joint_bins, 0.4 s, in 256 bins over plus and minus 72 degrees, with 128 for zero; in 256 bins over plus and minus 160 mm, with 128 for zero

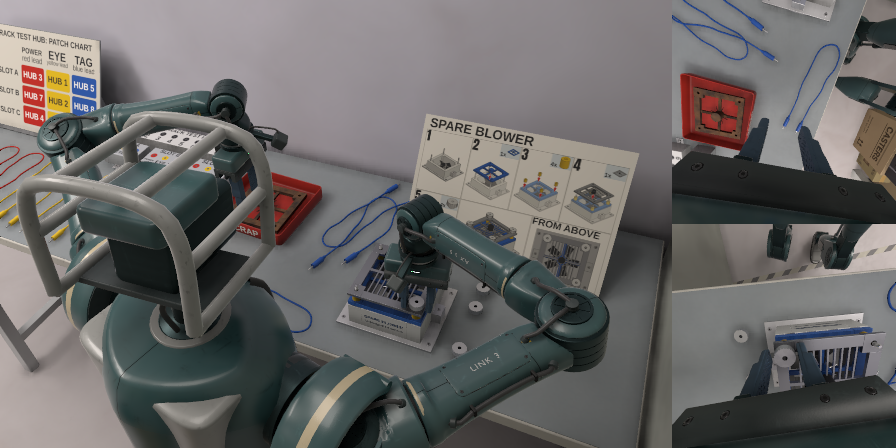R joints 100 32 -97 108 -83 85 -125, 416 -91 106, 0 1 -100, -35 94 1, 35. L joints 128 63 -107 115 -68 98 -27, 379 279 223, 1 0 -100, -98 -22 0, 42. Torso joints 365. Base. Camera -224 -486 968, 56 50 -66, 62 -78 -7

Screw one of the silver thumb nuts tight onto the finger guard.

126 128 130 128 127 130 66 32 128 128 128 128 128 128 128 97 128 128 128 128
